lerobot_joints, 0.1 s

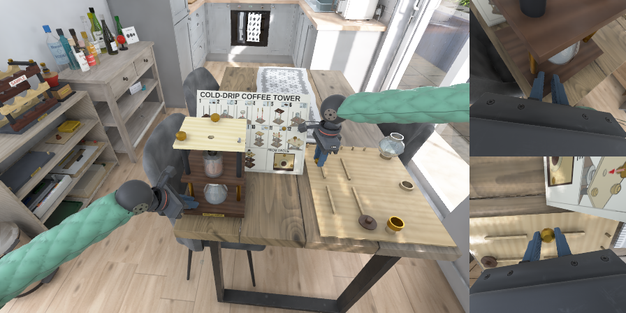R joints 103 57 -122 106 91 -68 -43, 739 -373 85, 0 0 -100, 100 -2 0, 27. L joints 27 47 -48 129 47 -58 7, 623 84 43, 41 -58 -70, -82 -57 0, 16. Torso joints 641. Base. Camera 144 -10 649, 75 -7 -66, -9 -100 0
{"right_j1.pos": 103.1, "right_j2.pos": 57.5, "right_j3.pos": -121.9, "right_j4.pos": 105.9, "right_j5.pos": 90.9, "right_j6.pos": -67.6, "right_j7.pos": -42.8, "right_grip.pos": 24, "left_j1.pos": 27.0, "left_j2.pos": 47.4, "left_j3.pos": -47.9, "left_j4.pos": 128.5, "left_j5.pos": 47.4, "left_j6.pos": -57.9, "left_j7.pos": 7.0, "left_grip.pos": 14, "t1.pos": 641.3, "forward.pos": 0.0, "left.pos": 0.0, "turn_left.pos": 0.0}

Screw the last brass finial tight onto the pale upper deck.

{"right_j1.pos": 105.0, "right_j2.pos": 57.6, "right_j3.pos": -121.2, "right_j4.pos": 108.6, "right_j5.pos": 91.3, "right_j6.pos": -69.9, "right_j7.pos": -50.0, "right_grip.pos": 18, "left_j1.pos": 27.0, "left_j2.pos": 47.2, "left_j3.pos": -48.2, "left_j4.pos": 128.2, "left_j5.pos": 47.3, "left_j6.pos": -58.3, "left_j7.pos": 7.0, "left_grip.pos": 14, "t1.pos": 640.2, "forward.pos": 0.0, "left.pos": 0.0, "turn_left.pos": 0.0}
